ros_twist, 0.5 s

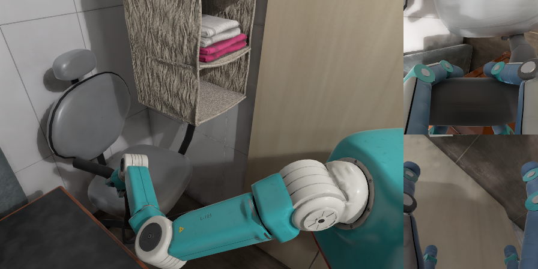R 310 -34 581, 7 -1 -100, 73 69 4, 126, tips 0 -73 123, 72 0 123, 0 72 123, -72 0 123. L 441 732 738, 44 42 -80, 23 -91 -35, 32, tips 0 27 119, 20 0 120, 0 -18 119, -16 0 119. Camera -268 496 1438, 82 -7 -57, -9 -100 0

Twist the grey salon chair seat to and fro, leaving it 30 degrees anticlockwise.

right_twist: {linear: {x: 0.000, y: 0.000, z: 0.000}, angular: {x: 0.00, y: 0.00, z: 0.00}}
right_gripper: {position: 0.126}
right_thumb: {thumb_x: 0.000, thumb_y: 0.000, thumb_z: 0.000}
right_index: {index_x: 0.000, index_y: 0.000, index_z: 0.000}
right_middle: {middle_x: 0.000, middle_y: 0.000, middle_z: 0.000}
right_ring: {ring_x: 0.000, ring_y: 0.000, ring_z: 0.000}
left_twist: {linear: {x: 0.001, y: 0.044, z: 0.002}, angular: {x: 0.01, y: -0.01, z: -0.13}}
left_gripper: {position: 0.016}
left_thumb: {thumb_x: 0.000, thumb_y: 0.000, thumb_z: 0.000}
left_index: {index_x: 0.000, index_y: 0.000, index_z: 0.000}
left_middle: {middle_x: 0.000, middle_y: 0.000, middle_z: 0.000}
left_ring: {ring_x: 0.000, ring_y: 0.000, ring_z: 0.000}
